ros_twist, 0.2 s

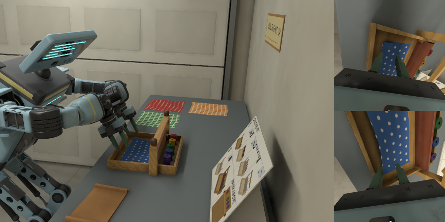R 547 -123 71, 44 0 -90, 90 0 44, 35. L 552 53 69, 45 2 -89, 89 0 45, 35. Base. Camera 873 -1341 662, -10 94 -32, 99 12 3

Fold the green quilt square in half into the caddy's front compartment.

right_twist: {linear: {x: 0.071, y: 0.084, z: 0.101}, angular: {x: -0.01, y: 0.60, z: -0.02}}
right_gripper: {position: 0.042}
left_twist: {linear: {x: 0.071, y: 0.085, z: 0.104}, angular: {x: -0.02, y: 0.63, z: 0.00}}
left_gripper: {position: 0.042}
cmd_vel: {linear: {x: 0.000, y: 0.000}, angular: {z: 0.00}}
